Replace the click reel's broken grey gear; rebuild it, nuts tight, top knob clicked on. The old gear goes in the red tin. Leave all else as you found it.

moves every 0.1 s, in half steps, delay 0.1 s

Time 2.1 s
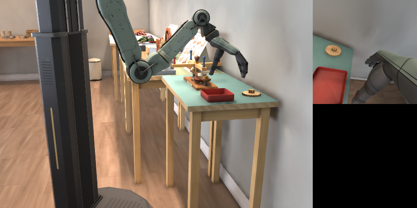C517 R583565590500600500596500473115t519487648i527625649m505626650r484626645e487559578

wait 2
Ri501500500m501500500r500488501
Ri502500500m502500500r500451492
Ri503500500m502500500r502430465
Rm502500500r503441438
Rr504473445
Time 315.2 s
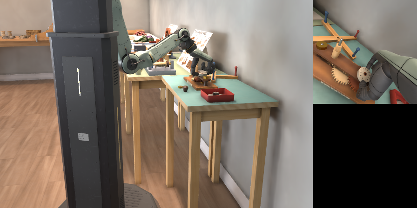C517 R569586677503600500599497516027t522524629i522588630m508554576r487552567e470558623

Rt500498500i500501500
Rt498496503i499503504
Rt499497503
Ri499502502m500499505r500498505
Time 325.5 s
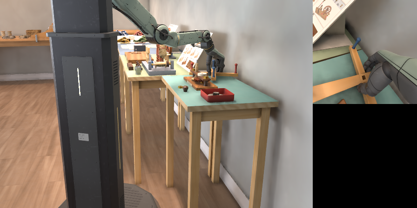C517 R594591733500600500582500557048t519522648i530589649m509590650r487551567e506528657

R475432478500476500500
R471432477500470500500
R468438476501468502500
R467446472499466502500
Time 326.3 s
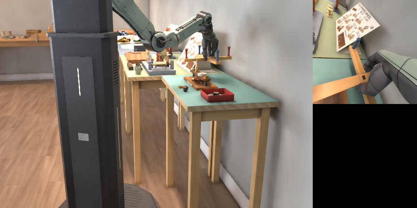C517 R581564722501600500548499588048t519522648i530589649m509590650r487551567e504536646

R470474475499470502500
R470484475501470502500
R468492474501468502500
R467494472499466502500i500485497r500501500
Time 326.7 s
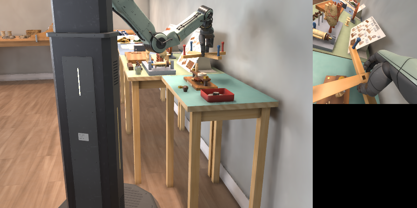C517 R575559717501600501529499596048t519522648i530589649m509590650r487551567e504537644

R465496473499464502500
R465496473499464502500
R469500473498468501500
R473504479500474500500
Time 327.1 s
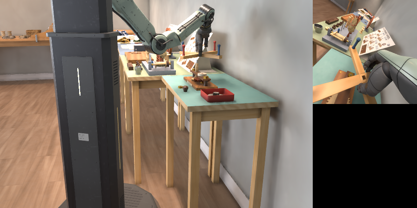C517 R567558710501600500499500600048t519522648i530589649m509590650r487552567e504538641

R482510489501484502500
R494514495499492502500
R498510499
R499504498
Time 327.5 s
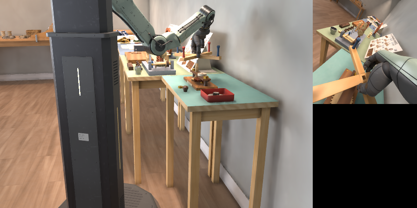C517 R564561708500600500489500599048t519522648i530589649m509590650r487552567e504539640

hold
hold
R498500501
hold
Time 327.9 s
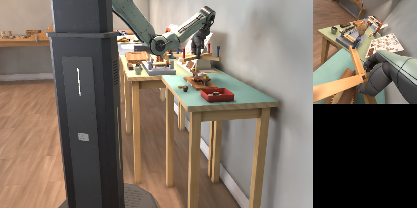C517 R564561708500600500489500599048t519522648i530589649m509590650r487552567e504539640

R500498500
hold
hold
R500508500
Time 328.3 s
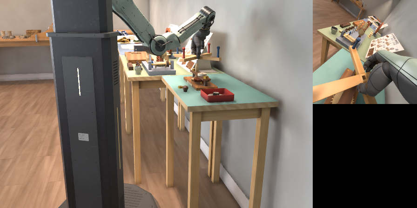C517 R564561708500600500489500599048t519522648i530589649m509590650r487552567e504539640

R500520500
R500524500500502500500
R501520502498502501500t502531492m498484495
R500512506489500499500
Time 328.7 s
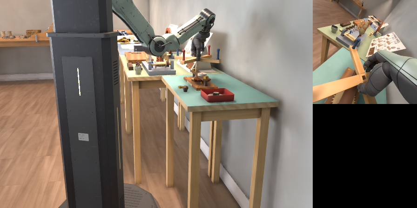C517 R564565708500600500489500599048t519522648i530589649m509590650r487552567e503540639

R501506510480500497500
R499504511480500497500i501486497
R498504507485500498500
R499504502491500498500
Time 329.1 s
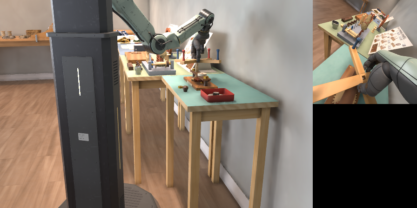C517 R564568709501599489490511599048t519522648i530589649m509590650r487552567e504537643

R500504500
R499504498
R501502496
R500502494
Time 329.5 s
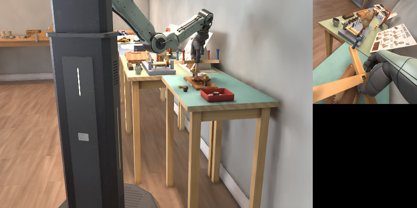C517 R564569709501599485490515598048t519522648i531589649m509590650r487552567e503537645

R500502492
R500502492507500502500
R502500493513500502500
R500500494511500501500
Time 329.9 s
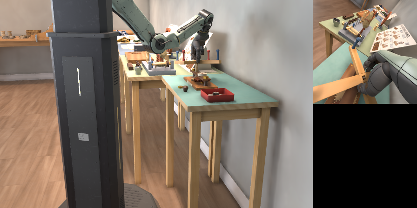C517 R564569708501599487490513599048t519523648i531590649m509591650r487552567e503538643

R499502496
R499502498502500499500
hold
hold
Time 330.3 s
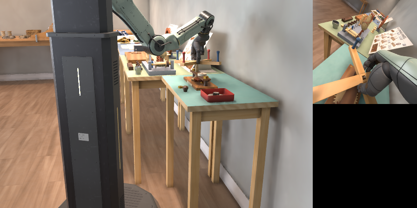C517 R564570708500600492489508599048t519523648i531589649m509591650r487552567e502539641

hold
R501502498
R501506498
R499506498
R499506498
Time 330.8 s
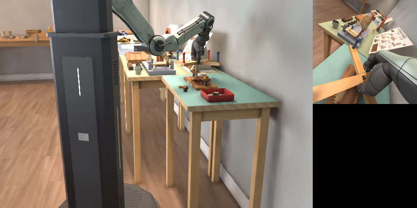C517 R564570708500600493489507599048t519523648i531590649m509591650r487552567e502539641

R501506498504500501500
R501504498509500502500
hold
R500500500
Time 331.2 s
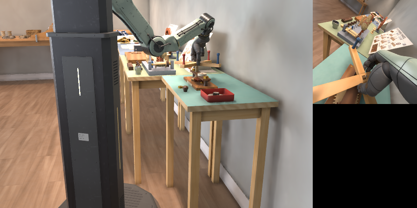C517 R564572708500600496489504599048t519522648i531589649m509591650r487552567e502540640

hold
hold
hold
hold
hold
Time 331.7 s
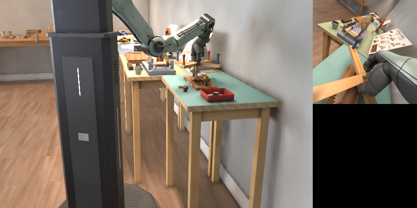C517 R564572708500600496489504599048t519522648i531589649m509591650r487552567e502540639

R500500500
Rt504531492i500486498m497483495
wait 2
R500498500502510499500
R500498500502520499500
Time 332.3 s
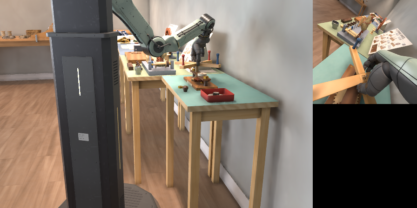C517 R564572708500600497492503600049t520522648i530590650m508590650r487552567e501541639

R499498498502528499500
R499498498502532499500
R500498500502534499500
R502498499500534500500t502531492m498484495
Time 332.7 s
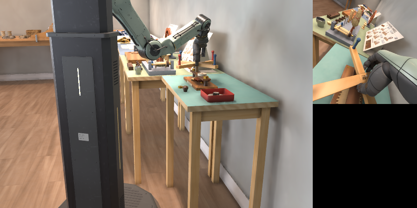C517 R564572708499600499516502599049t520522648i530590650m508590650r487552567e496545637

R502500499500534500500
R502498499502534499500
R499500498501534498500
R500498500501534498500
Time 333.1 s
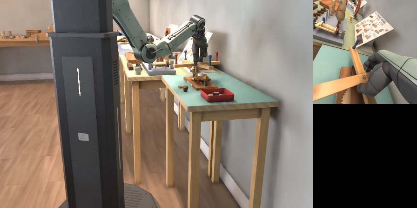C517 R565572708499600499542501591049t520522648i530590650m508590650r487552567e490548636

R500498500502532499500
R500498500500526500500
R500504500499516498500
R500506500t501531492
